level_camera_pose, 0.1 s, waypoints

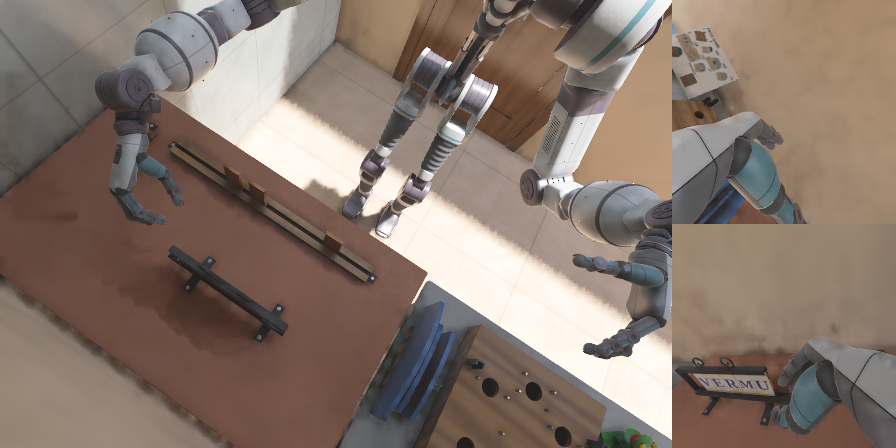R -260 804 323, 56 73 -40, -58 1 -81, 34, tips 22 31 153, 30 85 155, 6 86 154. L 510 543 91, -99 7 -11, -12 -16 98, 119, tips 21 13 152, 30 -130 154, 6 -130 154. Base. Camera 977, 14 92 35, 99 -15 0
R435701331556573460442501419034t500500500i500500500m500500500 L628636273401507489488484598119t500500500i500500500m500500500 B500500500

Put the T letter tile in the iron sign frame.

R441702350558570459441503420034
